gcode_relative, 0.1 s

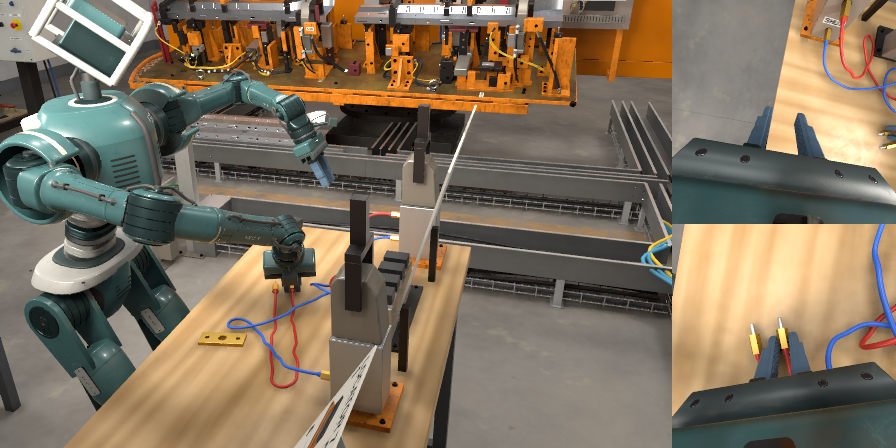R 456 31 16, -16 45 -88, 93 36 2, 15. L 439 351 155, 45 1 -89, 0 -100 -1, 32. Base. Camera 922 -1084 739, -28 86 -43, 95 30 -2

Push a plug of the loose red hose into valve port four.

T1 G91 G1 X0.1 Y-0.5 Z4.0 A0.0 B0.0 C0.0 S0.0
